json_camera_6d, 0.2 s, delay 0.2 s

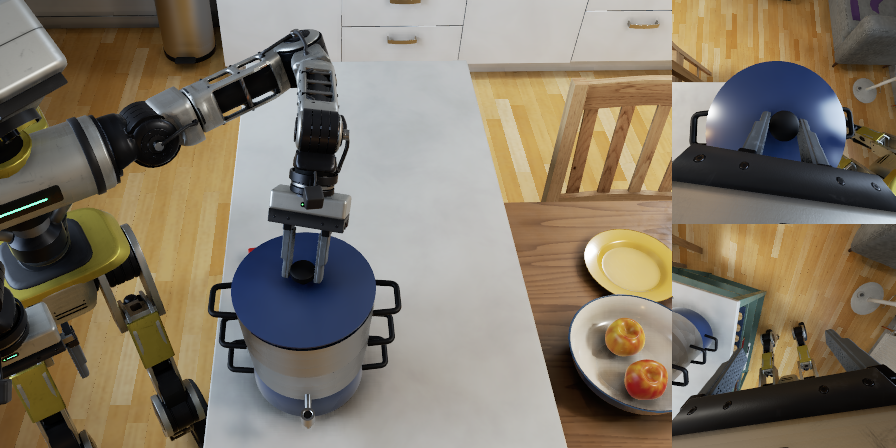R -379 207 880, 0 68 73, -85 38 -36, 110. L -49 70 1039, -12 96 26, -98 -16 15, 37. Base. Camera 1083, 0 -68 -73
{"right": {"position": [-0.379, 0.207, 0.880], "rotation": [0.525, 0.624, -0.579, -0.851, 0.385, -0.357], "gripper": 0.110}, "left": {"position": [-0.049, 0.070, 1.039], "rotation": [-0.182, 0.233, -0.955, -0.976, -0.159, 0.147], "gripper": 0.037}, "base": [0.000, 0.000, 0.000]}

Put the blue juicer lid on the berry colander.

{"right": {"position": [-0.380, 0.207, 0.880], "rotation": [0.525, 0.624, -0.579, -0.851, 0.385, -0.357], "gripper": 0.110}, "left": {"position": [-0.049, 0.075, 1.044], "rotation": [-0.182, 0.232, -0.956, -0.976, -0.158, 0.147], "gripper": 0.027}, "base": [0.000, 0.000, 0.000]}
